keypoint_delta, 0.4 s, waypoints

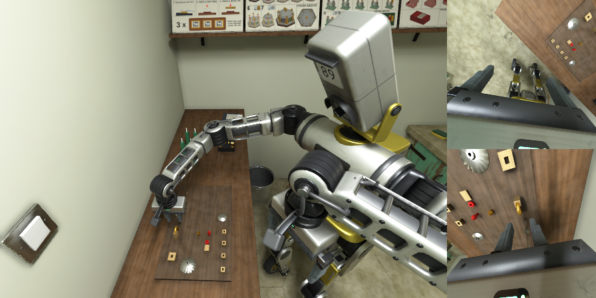R -207 705 488, 0 99 12, -100 0 5, 34. L 129 430 221, 0 100 0, -47 0 88, 110. Base. Camera 809, -2 61 80, 100 3 0

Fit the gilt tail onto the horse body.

R500512501500500498500499498 L500500500 B500500500
